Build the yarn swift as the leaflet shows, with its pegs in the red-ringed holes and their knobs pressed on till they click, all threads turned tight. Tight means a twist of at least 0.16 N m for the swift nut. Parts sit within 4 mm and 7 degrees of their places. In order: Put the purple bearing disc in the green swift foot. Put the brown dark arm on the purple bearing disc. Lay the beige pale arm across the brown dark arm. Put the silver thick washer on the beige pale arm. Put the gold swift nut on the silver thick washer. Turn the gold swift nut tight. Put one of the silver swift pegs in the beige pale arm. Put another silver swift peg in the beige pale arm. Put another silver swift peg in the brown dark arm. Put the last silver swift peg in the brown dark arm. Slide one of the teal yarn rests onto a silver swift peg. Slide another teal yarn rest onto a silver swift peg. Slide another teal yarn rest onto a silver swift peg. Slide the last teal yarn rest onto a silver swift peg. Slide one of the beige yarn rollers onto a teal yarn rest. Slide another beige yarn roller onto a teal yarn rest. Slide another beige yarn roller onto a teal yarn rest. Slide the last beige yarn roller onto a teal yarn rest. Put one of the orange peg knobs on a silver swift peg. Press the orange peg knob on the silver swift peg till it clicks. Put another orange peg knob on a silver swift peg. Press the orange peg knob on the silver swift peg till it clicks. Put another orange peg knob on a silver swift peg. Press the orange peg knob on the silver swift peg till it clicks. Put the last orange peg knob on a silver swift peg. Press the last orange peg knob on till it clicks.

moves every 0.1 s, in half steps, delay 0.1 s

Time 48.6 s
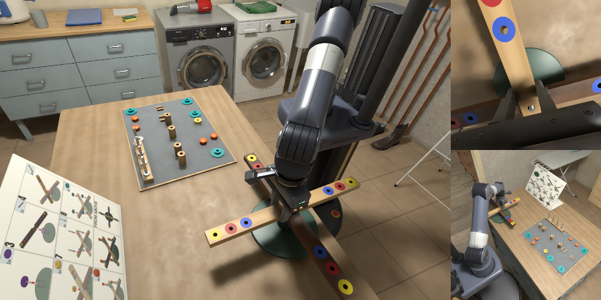C542 R538637338500600500459500591035e566534406

R501502504
hold
R501500502
R501500502
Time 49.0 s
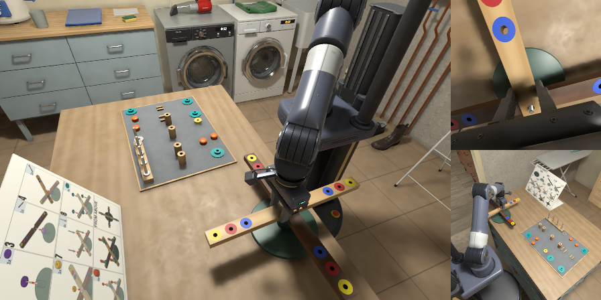C542 R538638338500600500459500591035e566535406

R501502502
hold
R501502502
R501506502
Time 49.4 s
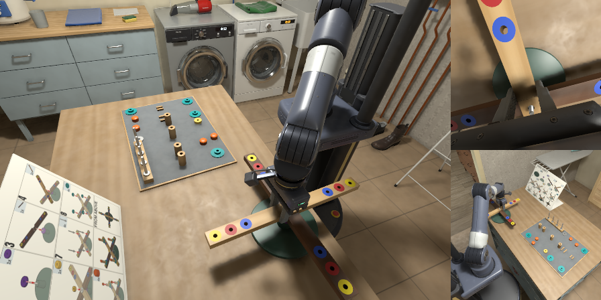C542 R538639338500600500459500591035e565535406

R501508502
R501496502
R501496502
hold
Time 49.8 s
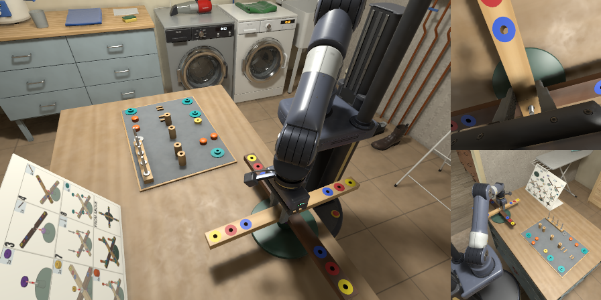C542 R538639338500600500459500591035e566535406

hold
hold
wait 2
R501498504
R501500504498502499500
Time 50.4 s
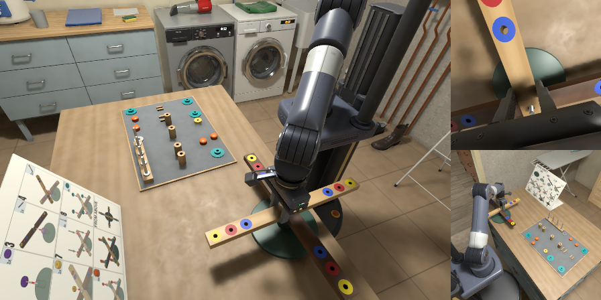C542 R539639339500600500459500591035e566535406

R501504502
R501506502500500500500
R501506504
R501504504
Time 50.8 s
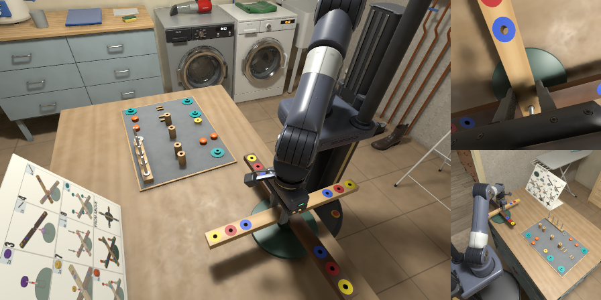C542 R538640339500600499459501591035e565535405

hold
hold
hold
R501498502500500500513
hold
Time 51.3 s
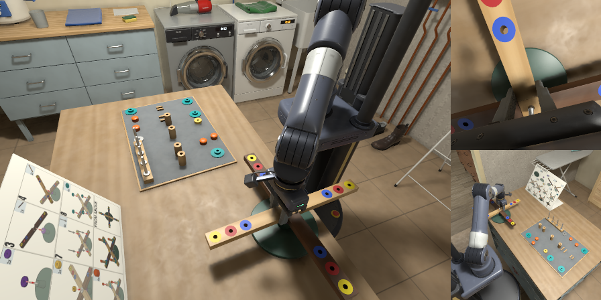C542 R538641339500600499459501591038e565535405

hold
hold
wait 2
R501484502
R497466505
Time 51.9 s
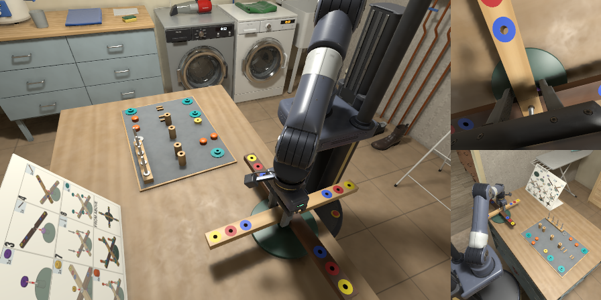C542 R538641339500600500459500591048e565535406

R478452518500508500497
R453450535500516500500
R433458551500524500500
R424466557500530500500
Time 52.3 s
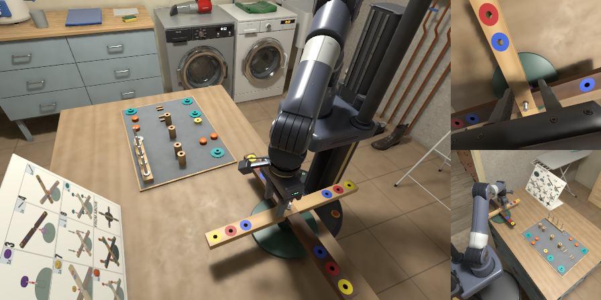C542 R529630345500600499470501595045e563530412

R419472561500532500500
R415478562500532500500
R415480562501532502500
R415482562501532502500
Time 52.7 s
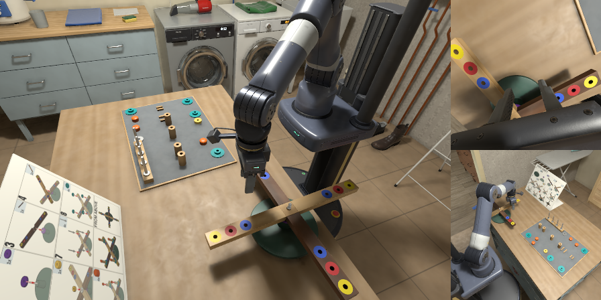C542 R510625358500600499494501600045e555528420

R416486564500532500500
R417492561500532500500
R422494558501530502500
R430498554501528502500
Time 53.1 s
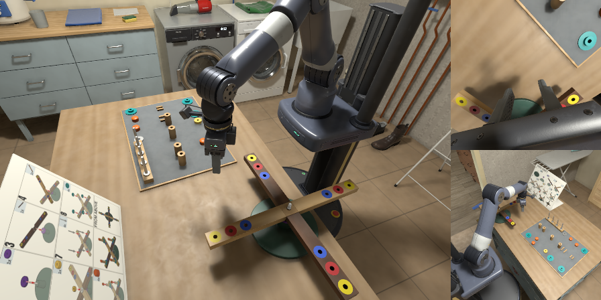C542 R492623371500600499518501598045e547529425

R449504541501520502500
R467508525500510500500
R485504512500504500500
R497500505
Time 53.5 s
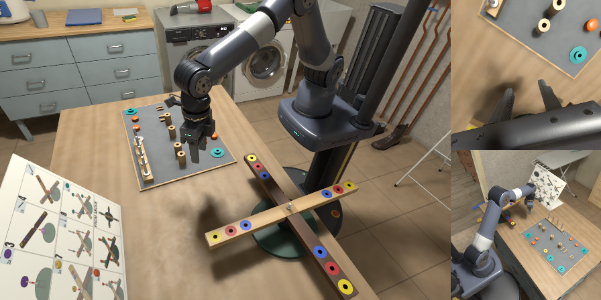C542 R483624377500600499528501596045e543531427

hold
hold
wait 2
B501496500
B502483500
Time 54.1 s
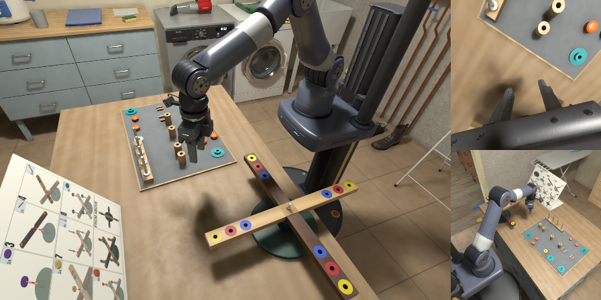C542 R483624377500600500528500596045e543531428

B504469500
B506461501
B505466501
B503479500
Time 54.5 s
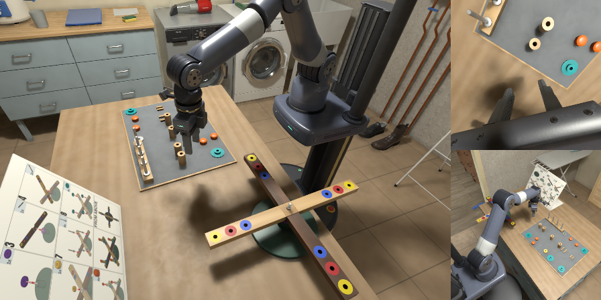C542 R477624389500600499528501596045e536531441

hold
hold
hold
hold
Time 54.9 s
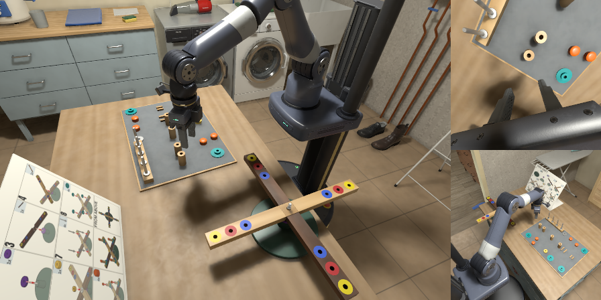C542 R476624391500600500528501596045e535531442

hold
hold
hold
R499484504
